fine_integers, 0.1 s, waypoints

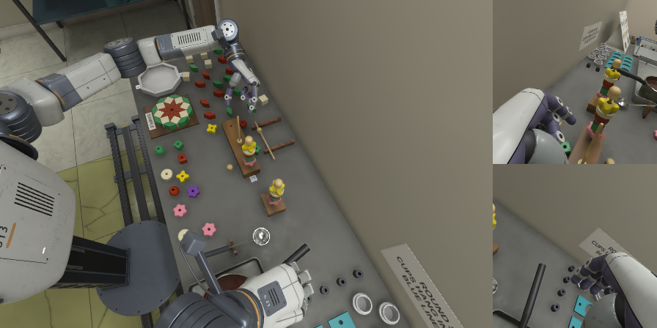R 574 -199 278, 0 0 -100, 98 20 0, 70, tips 15 5 124, 21 89 126, 4 90 126, -12 90 121, -28 92 108. L 597 307 178, -42 -64 -64, -82 58 -5, 40, tips 15 -9 124, 15 -84 125, 6 -43 74, -10 -41 65, -22 -39 59. Camera 536 -194 773, 7 44 -89, 98 -18 -1
57449,-19895,27847,-19843,-24353,-42,6985,1513,451,12426,2139,8919,12560,445,8953,12550,-1217,8983,12139,-2792,9192,10829,59704,30670,17802,10495,-20805,5489,3996,1473,-899,12450,1514,-8441,12516,610,-4349,7382,-970,-4115,6454,-2166,-3910,5902

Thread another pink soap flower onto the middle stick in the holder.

57509,-19871,27804,-19845,-24349,-38,6917,1516,457,12498,2136,8939,12559,449,8972,12552,-1213,9003,12139,-2780,9191,10834,55870,23682,22205,10459,-21885,4806,4020,1521,-820,12425,1567,-8454,12579,621,-4405,7351,-970,-4014,6558,-2120,-3914,5851
